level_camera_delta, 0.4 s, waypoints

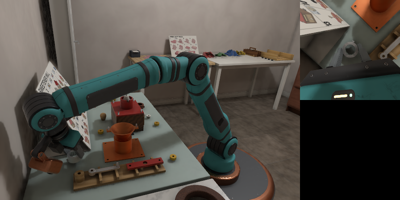R -246 459 586, 13 90 41, 95 0 -31, 47. Base. Camera 506, 2 39 92, 100 -4 0

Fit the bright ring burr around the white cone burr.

R520390520500489500491 B500500500
